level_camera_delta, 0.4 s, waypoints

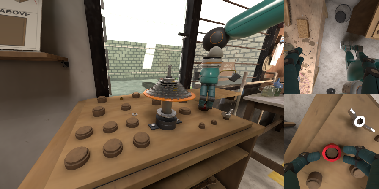R 243 150 360, 1 100 0, -49 0 -87, 45, tips 0 -32 129, 12 31 131, -12 30 131. L -419 -182 -101, 0 100 0, 87 0 50, 126, tips 0 75 145, 12 -74 147, -12 -74 147. Base. Head -30 16. Camera 179, 0 27 96, 100 0 0

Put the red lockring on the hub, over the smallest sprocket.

R500506500500500500487t500510500i500491500m500491500 L500500500 B500500500
